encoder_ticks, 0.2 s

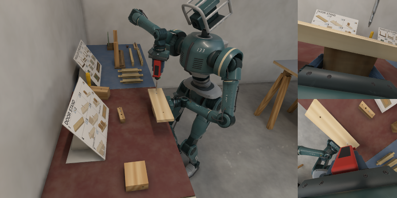R joints 127 30 -101 119 -59 82 -125, 327 -70 311, 1 0 -100, 49 -87 1, 42. L joints 20 25 -88 110 -73 -58 95, 352 -58 71, 87 -49 1, -49 -87 0, 100. Torso joints 387. Base. Camera 1023 692 822, -52 -63 -58, -78 62 3
3492,2385,899,3399,1379,2987,621,42,2273,2331,1041,3299,1221,1391,3130,100,387,0,0,2048

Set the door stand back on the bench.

3494,2395,880,3342,1379,3008,634,32,2271,2330,1039,3289,1214,1389,3139,90,388,0,0,2048
